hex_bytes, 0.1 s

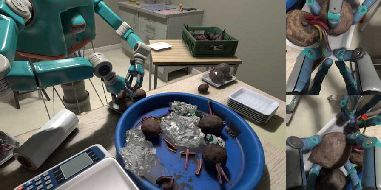R -82 438 633, 30 86 41, 87 -8 -48, 57, tips 0 -35 122, 37 0 123, 0 35 122, -38 0 123. L -52 459 710, -22 67 -71, -82 -52 -25, 9, tips 0 12 120, 14 0 121, 0 -11 120, -14 0 122. Camera 1203, 0 57 82, 100 0 0

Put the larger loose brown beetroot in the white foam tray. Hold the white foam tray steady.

7FA80280A800800800AAC8007CA80887380D8267F385B81978C80D81A800800800800800800F33800800800800800800800800800800800800
